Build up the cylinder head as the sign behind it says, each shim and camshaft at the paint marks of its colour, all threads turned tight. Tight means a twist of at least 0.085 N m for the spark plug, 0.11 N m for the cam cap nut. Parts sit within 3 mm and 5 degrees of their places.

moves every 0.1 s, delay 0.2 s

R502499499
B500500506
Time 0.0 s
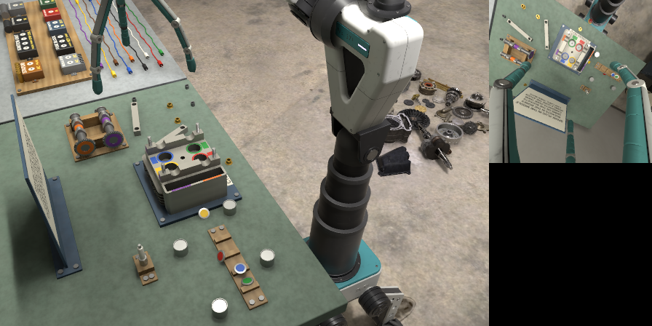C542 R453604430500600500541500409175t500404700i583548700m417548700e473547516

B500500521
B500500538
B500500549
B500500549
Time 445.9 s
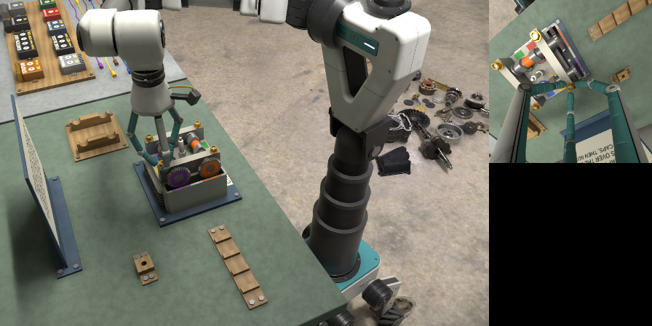C542 R457660426500600500439500421017t500485700i513508700m487508700e443601513

R501499500500530500500i495497500m501499500
R501498500500551500500t500501500i498499499m502499499e500496504
R501499500500567500500t500508496i488494494m511493494
R501499499500573500500t500515493i478490490m520487490
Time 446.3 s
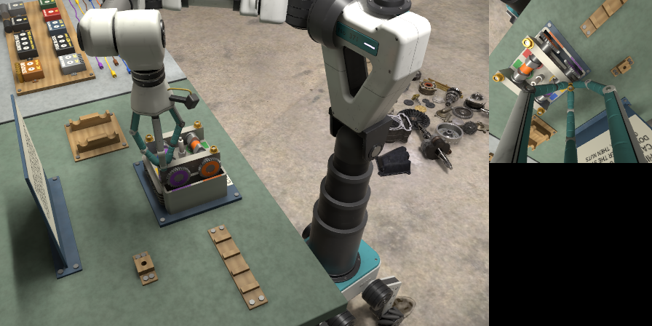C542 R457660426500600500427500431011t500488700i511506701m490507700e443601513

R501499499500575500500t500514494i479491491m518488492
R502498500500576500500t500516494i477490490m519487491
R501498500500576500500t500517493i475489489m522486490e501494502
R501498500500576501500t500519492i473487487m525484488
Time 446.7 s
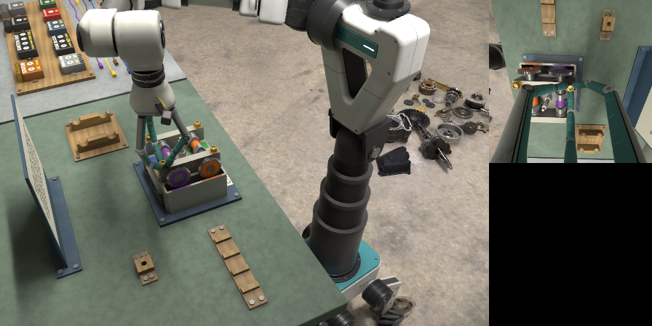C542 R457660426500600500400500505009t500489699i510504699m491506699e443599513

R501498500500576501500i473488487
R502498500500576500500
R501498500500576500500
R501498500500576500500e501494502
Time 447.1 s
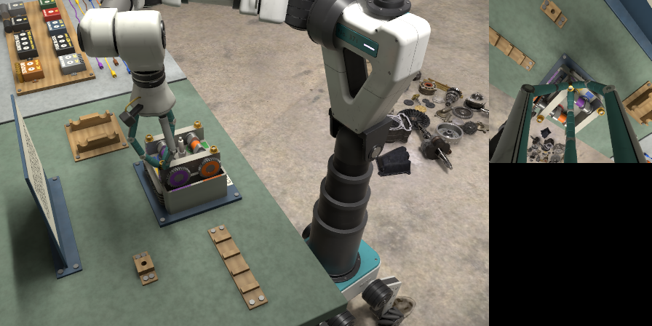C542 R457660426500600500450500587008t500490698i510504699m491506699e443597513

R502498500500576500500
R502498500500576501500
R502498500500576501500
R502498500500576500500
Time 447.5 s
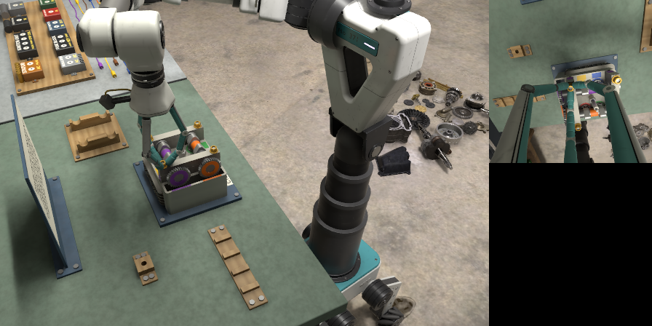C542 R457661426500600500536500593008t500490698i509505699m491506699e444596513

R502498500500576500500
R502498500500576500500
R502498500500576500500
R502498500500576500500
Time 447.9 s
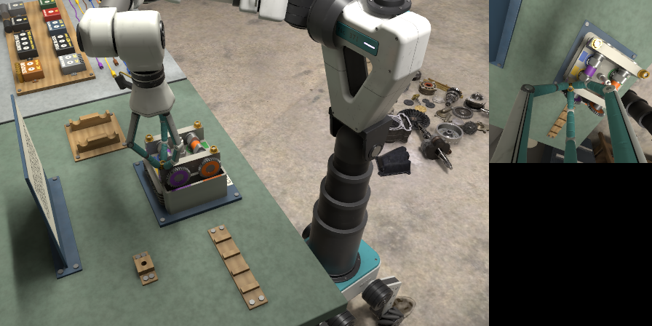C542 R457661426500600500595500531008t500490698i509505699m491506699e444595513

R502498500500576500500
R502498500500576500500
R502498500500576501500i473489488
R502498500500572500500
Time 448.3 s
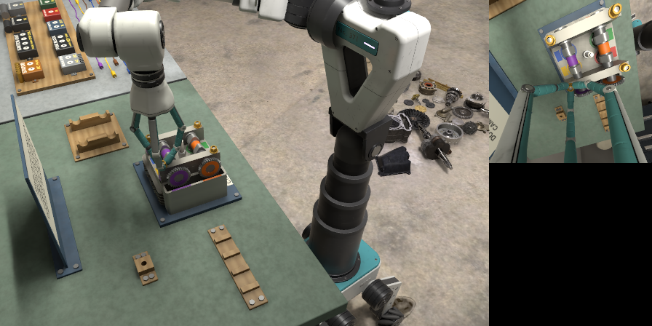C542 R457661426500600500584500446008t500490698i509505699m491506699e444594514

R502498500500552500500
R501498499500528500500e503486503
hold
hold
